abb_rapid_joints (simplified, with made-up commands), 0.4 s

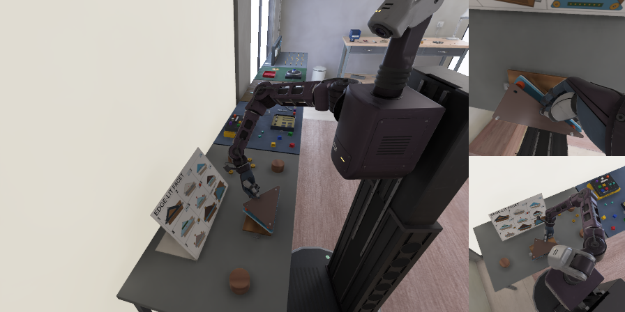R joints 77 46 -126 92 -49 49 -111, 339 -111 821, -60 77 -22, 11 -20 -97, 0, tips 12 36 104, 20 44 104, 5 44 104, -9 36 47, -18 35 43. Torso joints 696. Base. Camera 406 544 1501, 2 -81 -59, -100 -1 -3
MoveAbsJ [77.3,45.6,-125.7,91.5,-49.1,49.4,-110.8], v10, fine, tool0;
g_MoveTo 0.0;
Set_thumb [11.8,36.4,103.8];
Set_index [19.8,43.5,104.5];
Set_middle [5.2,44.5,104.3];
Set_ring [-8.5,35.7,47.2];
Set_little [-18.2,34.9,42.9];
Set_torso [696.0];
Set_base [0.0,0.0,0.0];

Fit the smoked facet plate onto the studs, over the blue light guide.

MoveAbsJ [77.8,46.3,-124.9,94.5,-55.6,47.8,-104.6], v30, fine, tool0;
Set_thumb [16.3,72.3,79.8];
Set_index [15.0,26.9,95.2];
Set_middle [3.2,24.0,89.4];
Set_ring [-8.8,35.1,46.9];
Set_little [-17.7,34.1,43.5];
Set_torso [695.0];
